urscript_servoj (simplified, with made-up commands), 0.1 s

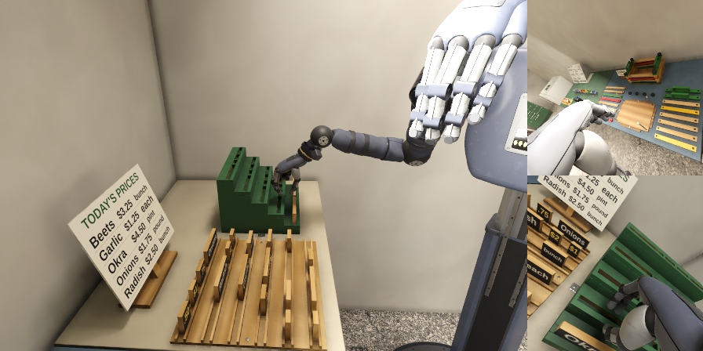R joints -42 15 65 117 40 -64 8, 170 -620 123, 4 -3 -100, 65 -76 5, 23, tips 15 28 124, 24 66 126, 6 66 125, -10 40 65, -22 39 59. L joints 118 7 -81 87 81 -97 79, 505 -68 536, 0 0 -100, -100 0 0, 96, tips 15 12 123, 21 -106 124, 4 -106 125, -13 -107 122, -28 -104 102. Torso joints 803. Base. Camera 900 52 633, -62 -67 -41, -72 69 -3
right: servoj([-0.7269, 0.2615, 1.1258, 2.0447, 0.7001, -1.1109, 0.1332])
right: rq_move(195)
right: set_thumb([0.015, 0.028, 0.124])
right: set_index([0.024, 0.066, 0.126])
right: set_middle([0.006, 0.066, 0.125])
right: set_ring([-0.010, 0.040, 0.065])
right: set_little([-0.022, 0.039, 0.059])
left: servoj([2.0629, 0.1199, -1.4127, 1.5192, 1.4100, -1.7013, 1.3766])
left: rq_move(0)
left: set_thumb([0.015, 0.012, 0.123])
left: set_index([0.021, -0.106, 0.124])
left: set_middle([0.004, -0.106, 0.125])
left: set_ring([-0.013, -0.107, 0.122])
left: set_little([-0.028, -0.104, 0.102])
set_torso([0.803])
set_base([0.000, 0.000, 0.0000])

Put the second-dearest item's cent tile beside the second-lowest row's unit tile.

right: servoj([-0.6611, 0.2415, 1.0113, 2.1265, 0.5582, -1.1803, 0.2298])
right: set_index([0.023, 0.066, 0.125])
right: set_ring([-0.010, 0.040, 0.066])
